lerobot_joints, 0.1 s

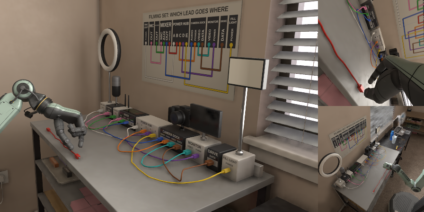R joints -17 -4 139 -32 -91 -17, 500 -3 850, 16 -54 -82, 98 18 7, 5, tips 19 39 149, 21 74 150, 8 52 90, -14 49 79. Torso joints 524. Base. Camera 332 -1006 1217, 44 87 -22, 89 -45 3
{"j1.pos": -17.4, "j2.pos": -4.2, "j3.pos": 138.7, "j4.pos": -31.7, "j5.pos": -90.9, "j6.pos": -17.1, "grip.pos": 5, "thumb_x.pos": 19.5, "thumb_y.pos": 38.6, "thumb_z.pos": 149.1, "index_x.pos": 20.9, "index_y.pos": 73.7, "index_z.pos": 150.3, "middle_x.pos": 8.3, "middle_y.pos": 52.2, "middle_z.pos": 89.6, "ring_x.pos": -13.8, "ring_y.pos": 48.6, "ring_z.pos": 79.3, "t1.pos": 524.1, "forward.pos": 0.0, "left.pos": 0.0, "turn_left.pos": 0.0}

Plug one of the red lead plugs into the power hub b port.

{"j1.pos": -16.7, "j2.pos": -5.7, "j3.pos": 137.0, "j4.pos": -31.2, "j5.pos": -87.7, "j6.pos": -15.8, "grip.pos": 5, "thumb_x.pos": 19.2, "thumb_y.pos": 38.5, "thumb_z.pos": 148.7, "index_x.pos": 21.3, "index_y.pos": 73.4, "index_z.pos": 150.3, "middle_x.pos": 8.3, "middle_y.pos": 52.1, "middle_z.pos": 89.7, "ring_x.pos": -13.8, "ring_y.pos": 48.7, "ring_z.pos": 78.5, "t1.pos": 524.1, "forward.pos": 0.2, "left.pos": 0.0, "turn_left.pos": 0.0}
